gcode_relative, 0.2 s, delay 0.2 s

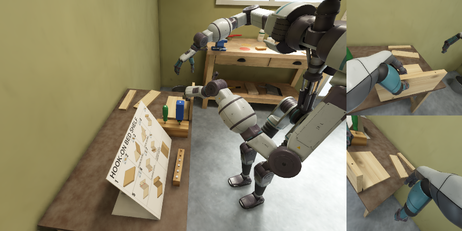R 470 -578 165, 0 0 -100, 100 7 0, 100, tips 21 -2 153, 29 118 155, 6 119 154. L 513 -262 132, -19 -57 -80, -94 34 -1, 11, tips 21 -41 153, 32 -72 154, 6 -73 154. Base. Camera 854 621 727, -19 -76 -62, -97 23 1

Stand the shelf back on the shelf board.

T1 G91 G1 X0.0 Y0.0 Z0.0 A0.0 B0.0 C0.0 S100.2
T2 G91 G1 X0.0 Y0.3 Z-0.6 A0.0 B0.0 C0.0 S0.0
